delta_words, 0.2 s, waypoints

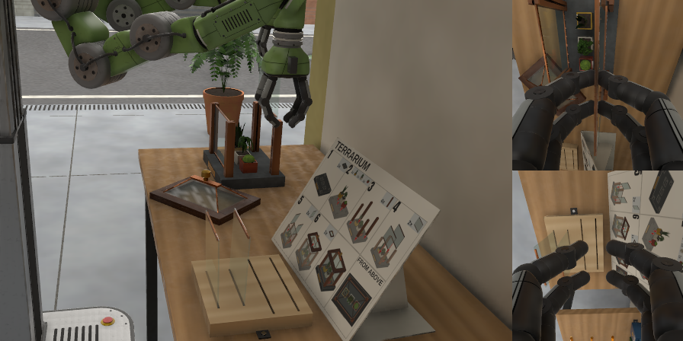R 72 321 1150, 0 100 0, 97 0 24, 17, tips 19 -17 147, 18 17 147, -18 17 147, -18 -17 146. L 63 303 1753, -10 99 -3, 96 10 27, 0, tips 18 5 145, 18 -7 146, -18 -7 146, -18 5 146. Base. Camera 672, 2 36 93, 100 -6 0

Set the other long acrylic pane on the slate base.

R near 1 ccw 1 open 1t500500500i500500500m500500500r500500500 L right 1 down 7 tipright 1t500473482i500542466m500541467r500460469 B500500500
